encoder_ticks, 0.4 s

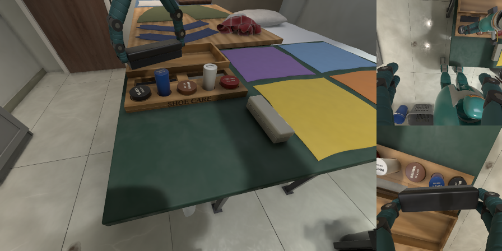R joints 97 28 -84 69 96 -81 -50, 519 -11 930, 0 0 -100, -36 93 0, 117, tips 0 -68 146, 12 66 147, -12 66 147. L joints 114 63 -60 92 -63 116 -26, 400 182 1254, 0 0 -100, 0 -100 0, 126, tips 0 75 145, 12 -74 147, -12 -74 147. Torso joints 486. Base. Head -12 48. Camera 185 -16 1041, 65 -14 -74, -21 -98 0
3150,2362,1091,2835,3143,1130,1474,117,0,-68,146,12,66,147,-12,66,147,3342,2765,1366,3096,1336,3365,1749,126,0,75,145,12,-74,147,-12,-74,147,486,0,0,2048,1911,2595

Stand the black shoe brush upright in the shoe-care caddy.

3155,2283,1099,2643,3150,1113,1529,103,0,-55,149,12,55,149,-12,55,149,3342,2765,1366,3096,1336,3365,1749,126,0,75,145,12,-74,147,-12,-74,147,486,0,0,2048,1911,2594
